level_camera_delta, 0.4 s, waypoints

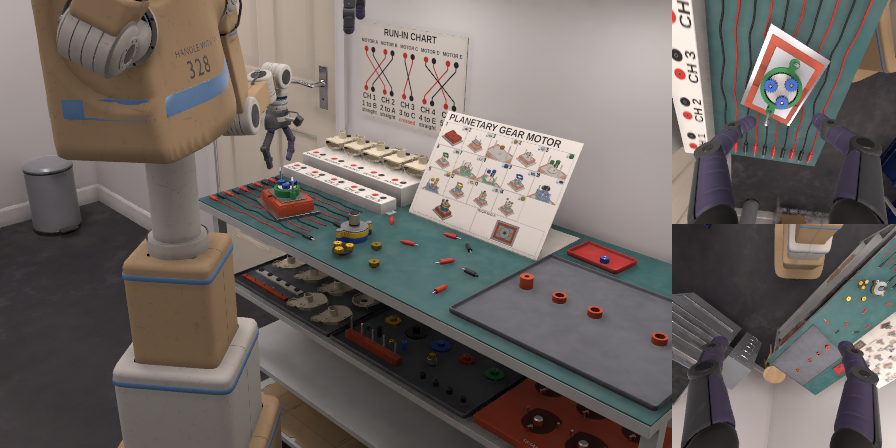R 28 171 1197, 0 100 0, 14 0 99, 126, tips 0 -74 146, 0 74 147. L -165 666 1979, 0 100 1, -57 1 -82, 66, tips 0 41 146, 0 -41 147. Base. Camera 809, 0 40 92, 100 1 0

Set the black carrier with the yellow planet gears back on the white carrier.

R500500500 L500499501500500500501t500500500i500499500 B500500500
